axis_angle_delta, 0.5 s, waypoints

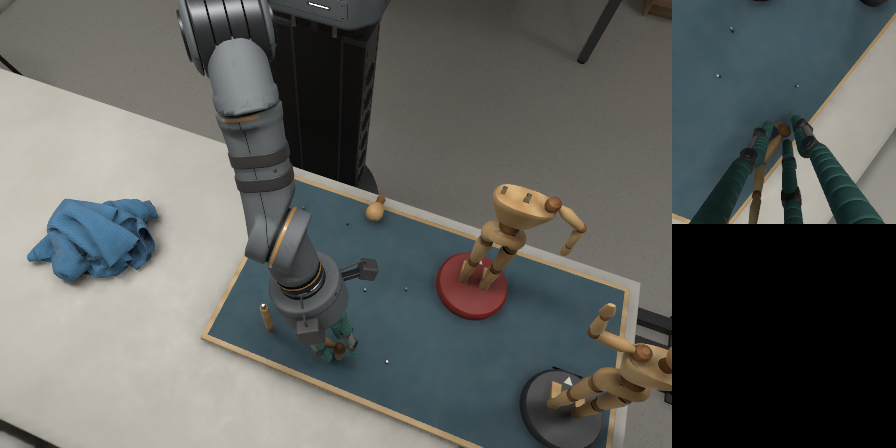R 579 308 74, 7 31 -95, 8 95 31, 34. Base. Camera 800 379 891, -46 -17 -87, -36 93 1

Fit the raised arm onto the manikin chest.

position: 0.0 0.0 -0.1; gripper: 0.0
